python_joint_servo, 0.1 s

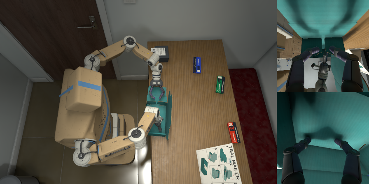R joints 92 -13 -116 60 -63 0 71, 463 -13 19, 23 2 -97, -9 100 0, 67, tips 0 -42 146, 0 41 146. L joints 79 44 -101 78 -38 35 -50, 444 176 57, 0 -76 -65, 100 -3 3, 27, tips 0 26 144, 0 -17 142. Torso joints 464. Base. Camera 337 -391 1501, -2 39 -92, 100 -1 -3
right.servo_j([1.603, -0.235, -2.020, 1.044, -1.097, 0.004, 1.242])
right.gripper.move(0.067)
right.move_thumb(0.000, -0.042, 0.146)
right.move_index(0.000, 0.041, 0.146)
left.servo_j([1.386, 0.768, -1.759, 1.357, -0.666, 0.618, -0.870])
left.gripper.move(0.027)
left.move_thumb(0.000, 0.026, 0.144)
left.move_index(0.000, -0.017, 0.142)
torso.move(0.464)
base.move(0.000, 0.000, 0.000)

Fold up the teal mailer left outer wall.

right.servo_j([1.577, -0.256, -2.042, 1.009, -1.089, 0.007, 1.232])
right.gripper.move(0.097)
right.move_thumb(0.000, -0.050, 0.146)
right.move_index(0.000, 0.064, 0.146)
left.servo_j([1.279, 1.024, -1.657, 1.662, -0.526, 0.374, -0.777])
left.gripper.move(0.054)
left.move_thumb(0.000, 0.037, 0.146)
left.move_index(0.000, -0.035, 0.146)
